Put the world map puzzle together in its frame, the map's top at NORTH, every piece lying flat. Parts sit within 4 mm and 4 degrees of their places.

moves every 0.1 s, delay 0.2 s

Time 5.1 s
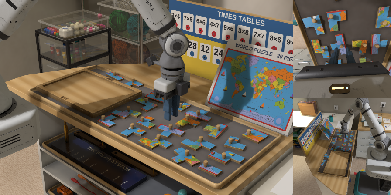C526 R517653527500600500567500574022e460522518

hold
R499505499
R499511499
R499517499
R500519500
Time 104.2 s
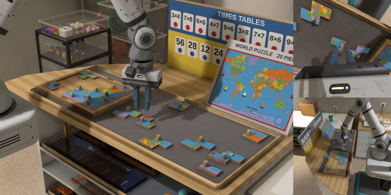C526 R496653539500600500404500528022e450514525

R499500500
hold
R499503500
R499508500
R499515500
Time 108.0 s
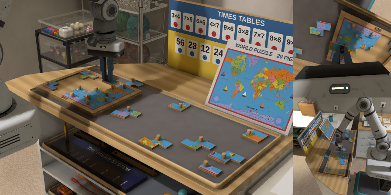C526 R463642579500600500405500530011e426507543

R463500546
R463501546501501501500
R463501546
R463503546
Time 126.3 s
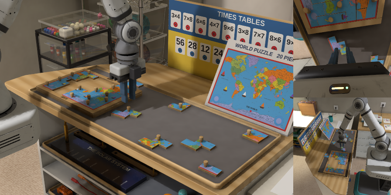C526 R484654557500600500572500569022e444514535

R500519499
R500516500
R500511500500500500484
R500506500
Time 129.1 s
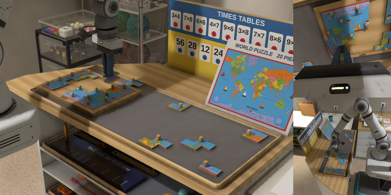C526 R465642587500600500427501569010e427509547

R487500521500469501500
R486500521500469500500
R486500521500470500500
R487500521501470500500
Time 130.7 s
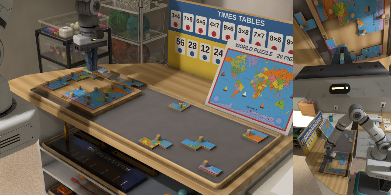C526 R450648612500600501418501443010e421516562

R500509500
R500517500
R500522500
R500519500
R500515499500501500500
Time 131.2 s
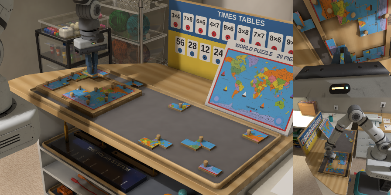C526 R450654612500600500418500443010e423519565

R500511500
R500506501
R499502502
R498500503
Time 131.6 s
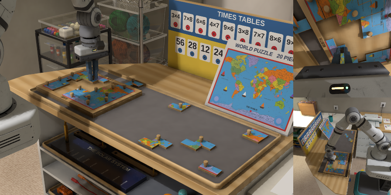C526 R450659612500600500417500444010e424522568

R498499503
R499500502
R500500502
hold
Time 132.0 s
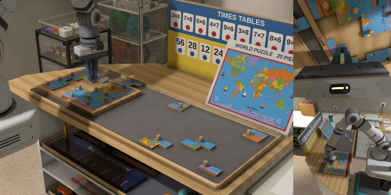C526 R449659613500600500417500444010e424523568

R500500501
hold
hold
R500500501500500500512
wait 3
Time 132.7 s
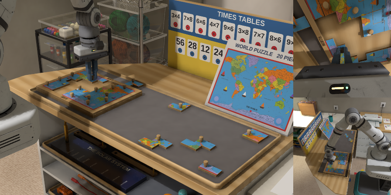C526 R449659614500600500417500444017e424523569

hold
hold
R500495500
R500485500
R502479497500501500500
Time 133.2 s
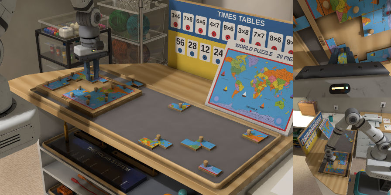C526 R449658614500600500417500444022e424523568

R505480492500503500500
R511485484500506500500
R517490474500509500500
R524495464500512500500
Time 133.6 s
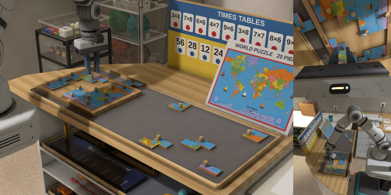C526 R451651611500600500415500447022e423518563

R529498455500514500500
R533499450500514500500
R534499448500514500500
R534500448499514500500
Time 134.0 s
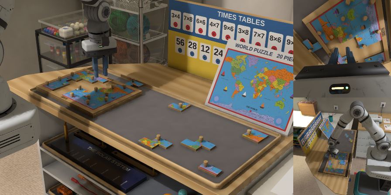C526 R462650594500600501407500463022e429514554

R534500449499514500500
R534500449499514500500
R534500448500514499500
R534500448500514499500
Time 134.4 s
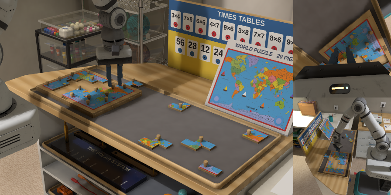C526 R475650573499600501402500482022e437512543

R534500448499515500500
R535500449499515500500
R535500449499514500500
R535500448499514499500
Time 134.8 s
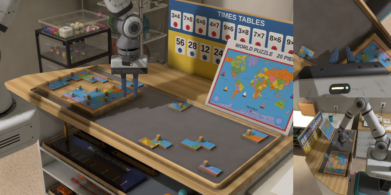C526 R489650552500600501400500503022e444512531

R534500448499514499500
R534500449499514500500
R535500449500514500500
R535500448500514500500
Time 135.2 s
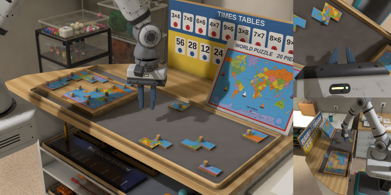C526 R502650531500600500402500522022e451514520

R535500448499514499500
R534500449499514499500
R534500449499514500500
R534500449500515500500
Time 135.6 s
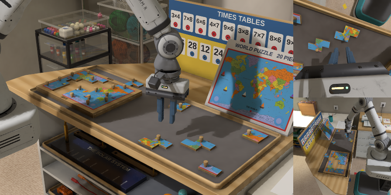C526 R516650511500600500409500541022e458519508

R535501449500515500500
R532504452499514499500
R529507456499514500500
R522508466499513500500
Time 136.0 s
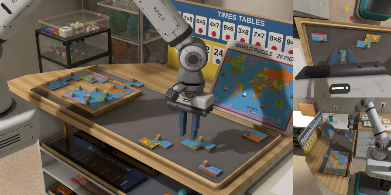C526 R529650490500600500419500559022e464526497

R516508476500510500500
R509506486500506499500
hold
R501500499
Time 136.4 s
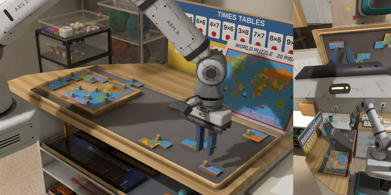C526 R536653479500600500428499569022e469532491

hold
hold
R500505500
R499510501
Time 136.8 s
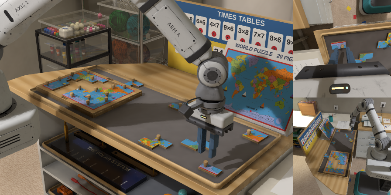C526 R537653479500600500428500570022e469532491

R499516501
R500517500
R500516500
R500512500
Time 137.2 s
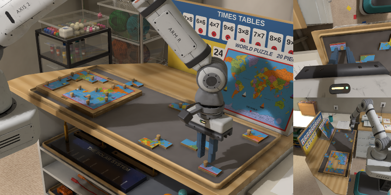C526 R536659479500600500428500570022e471535491

R500506500
hold
hold
R499500500500500500484
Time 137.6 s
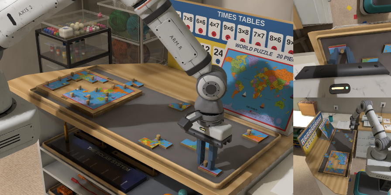C526 R537662479500600500428500570022e472537491

hold
hold
hold
hold
hold
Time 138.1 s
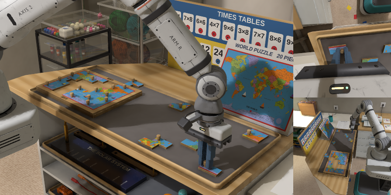C526 R536662479500600500428500570011e472537491

R500498500
R500490500
R500480501
R496470504
R491466509
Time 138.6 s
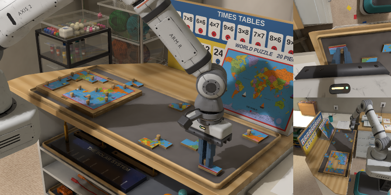C526 R536658479500600500428500570010e471535491

R483468516
R475473524500501501500
R467480532
R461485537
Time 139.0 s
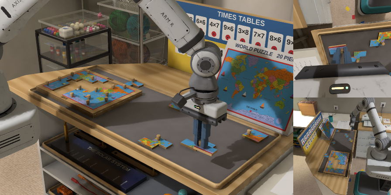C526 R530646485501600500429500570010e463524495

R458492539
R458497540
R458500540
R458500540500501500500
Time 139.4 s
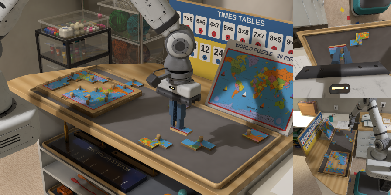C526 R514642500500600500429500570010e453514503

R458499540
R459499540
R459500540
R458500540
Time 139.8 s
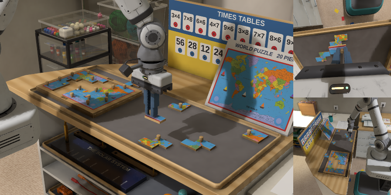C526 R498642517501600500430501571010e444508511

R458500540
R458500540
R458500540
R459499540
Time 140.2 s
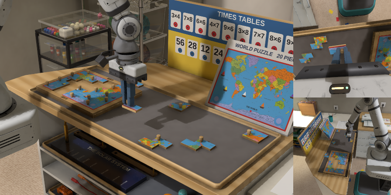C526 R481642533501600500430501571010e435504519

R459500540500501501500
R459500541
R458500541
R458499541
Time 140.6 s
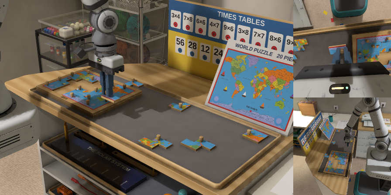C526 R465642549500600499430501572010e427502527

R459499540
R459500541501501500500
R458500541
R458500541
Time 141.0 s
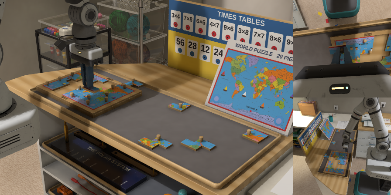C526 R448642565501600499431501572010e418501535

R458502541
R459504540
R463508537
R468511532
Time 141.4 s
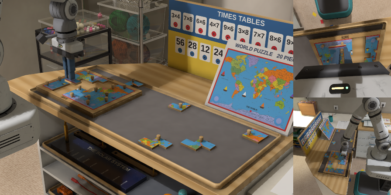C526 R431643581501600499431501572010e410502544

R477513524
R485512517
R493507509
hold
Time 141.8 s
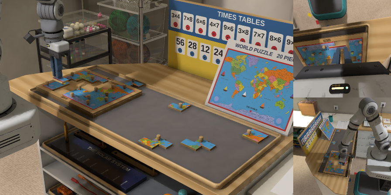C526 R421648592500600500431500572010e407506553

R500500501500501500500
R500500500
hold
hold
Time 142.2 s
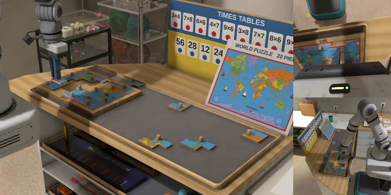C526 R420648593500600500432500573010e406506554

R500509499
R499518499500499500500
R499521499
R500517500
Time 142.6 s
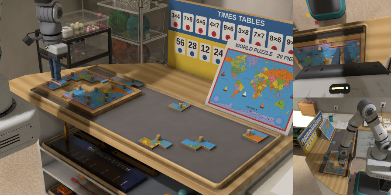C526 R420652592500600500431500573010e407508557

R500511500
R500507500
R500505500
R500504500
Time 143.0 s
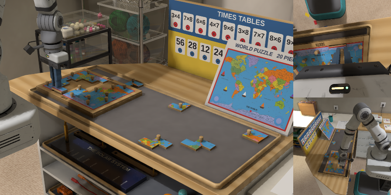C526 R420657592500600500431500572010e409511561

R500504500
R500503500
R499502499
R499501499
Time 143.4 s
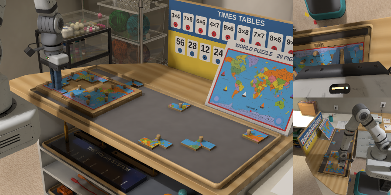C526 R420659592500600500431500572010e409513563

R498500498
R499500499
R499500499
hold
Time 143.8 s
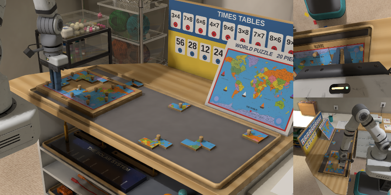C526 R420659592501600500431500572010e409513563

hold
R499500499500500501512
hold
hold
hold
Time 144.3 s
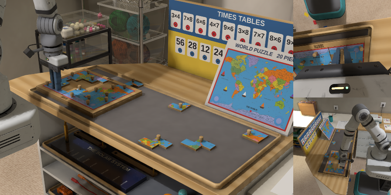C526 R420659592500600500431500572019e409513563

R500495500
R500485500
R503479501500501500500
R507480502500504500500
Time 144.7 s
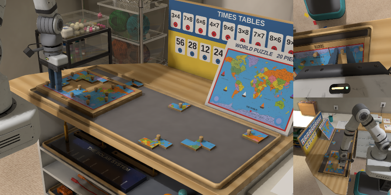C526 R420657592500600500431500572022e409511561

R515486505500509500500
R524490509500514500500
R534495512499517500500
R542498515499519500500
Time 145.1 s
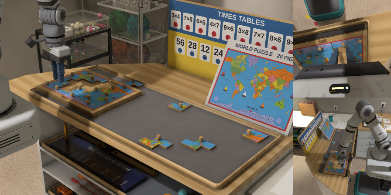C526 R425650594500600500439499580022e410508556

R546500516500520499500
R547500517500520499500
R547500516500520499500
R548500517500520500500
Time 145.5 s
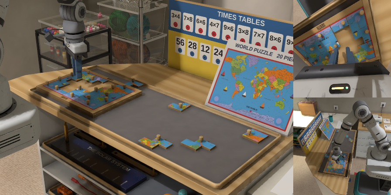C526 R443650600500600500463500593022e419512558

R548500517500520500500
R548500517500519499500
R547501517500519499500
R547501517501520499500
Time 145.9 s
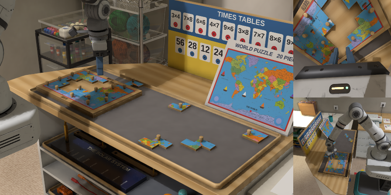C526 R462650606499600499490501599022e429518560

R545503516501520500500
R540505514500520500500
R531507511500518499500
R522507508500514499500
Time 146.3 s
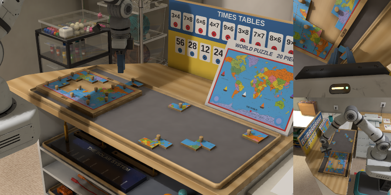C526 R480651613499600500518500598022e438526563

R513505505500509499500
hold
hold
hold
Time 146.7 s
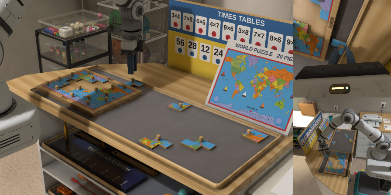C526 R487653615500600500532500595022e442531565

hold
R500505500
R500510499
R500516499
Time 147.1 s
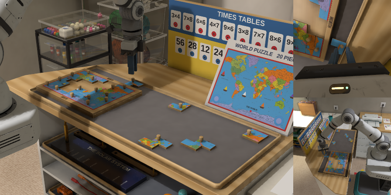C526 R486654615500600500531500595022e442531565

R500518500
R500516500
R500511500501500500484
R500506499
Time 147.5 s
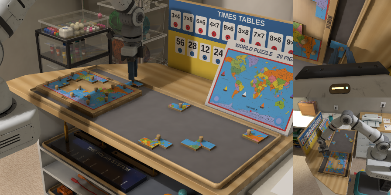C526 R487660615500600500531500595022e443535567

R500502500500500500500
R500500500
hold
hold
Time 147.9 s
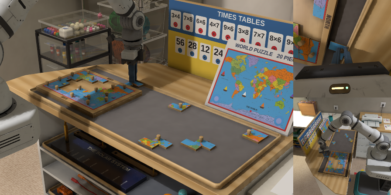C526 R487662615500600500531500595011e444536567

R500498500
R500490500
R499480500
R496471498500496500500
R490467497500491500500
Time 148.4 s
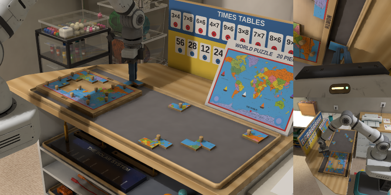C526 R487658615500600500531500595011e443533566

R482468495500484500500
R473473492500478500500
R465480490500473501500
R459486488500472501500
